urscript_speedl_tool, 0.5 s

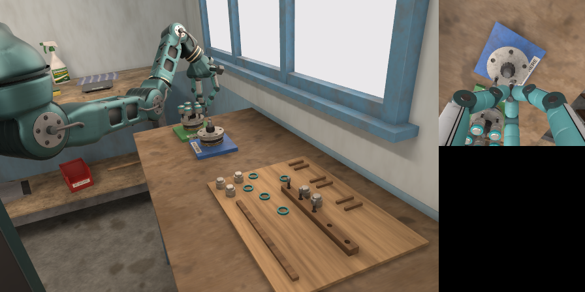R -83 320 1036, 0 100 0, -96 0 -29, 4, tips 0 -12 152, 8 4 152, -9 5 152. Base. Camera 498, -4 43 90, 99 10 0

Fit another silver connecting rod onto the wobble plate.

speedl(in_tool([-0.048, 0.041, 0.101, 0.00, 0.00, -0.07]), a=5)
rq_move(255)
set_thumb([0.000, 0.000, 0.000])
set_index([0.000, 0.000, 0.000])
set_middle([0.000, 0.000, 0.000])
set_base([0.000, 0.000, 0.000])
